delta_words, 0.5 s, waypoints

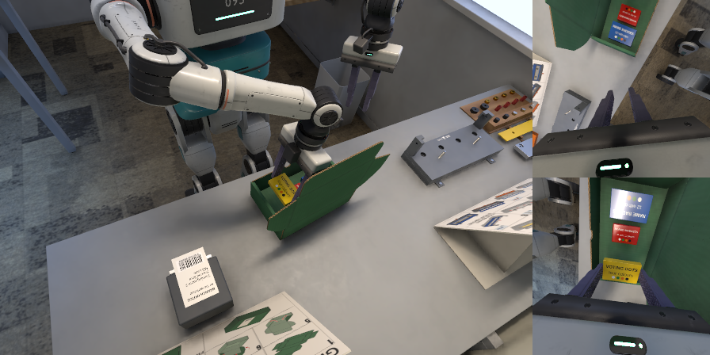R 88 634 393, -17 98 -11, 52 0 -85, 82. L 285 537 612, 8 99 -12, -87 12 47, 35. Base. Camera 749, 5 83 55, 100 -6 0

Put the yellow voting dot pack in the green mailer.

R down 75 tipaway 0 close 10 L near 1 tipaway 0 B500500500
